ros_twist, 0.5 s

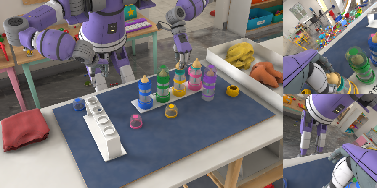R 346 -202 152, 1 0 -100, -64 77 0, 80, tips 15 -1 124, 24 94 126, 6 94 126, -10 40 65. L 458 158 176, 0 0 -100, -98 17 0, 27, tips 15 -23 124, 24 -66 125, 6 -65 125, -11 -43 56. Base. Camera 1401 -518 841, -73 36 -58, 47 88 -4

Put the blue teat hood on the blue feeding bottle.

right_twist: {linear: {x: -0.058, y: -0.188, z: -0.124}, angular: {x: 0.00, y: 0.00, z: 0.00}}
right_gripper: {position: 0.080}
right_thumb: {thumb_x: 0.000, thumb_y: 0.000, thumb_z: 0.000}
right_index: {index_x: 0.000, index_y: 0.000, index_z: 0.000}
right_middle: {middle_x: 0.000, middle_y: 0.000, middle_z: 0.000}
right_ring: {ring_x: 0.000, ring_y: 0.000, ring_z: 0.000}
left_twist: {linear: {x: 0.000, y: 0.000, z: 0.000}, angular: {x: 0.00, y: 0.00, z: 0.00}}
left_gripper: {position: 0.013}
left_thumb: {thumb_x: 0.000, thumb_y: 0.000, thumb_z: 0.000}
left_index: {index_x: 0.000, index_y: 0.000, index_z: 0.000}
left_middle: {middle_x: 0.000, middle_y: 0.000, middle_z: 0.000}
left_ring: {ring_x: 0.000, ring_y: 0.000, ring_z: 0.000}
cmd_vel: {linear: {x: 0.000, y: 0.000}, angular: {z: 0.000}}
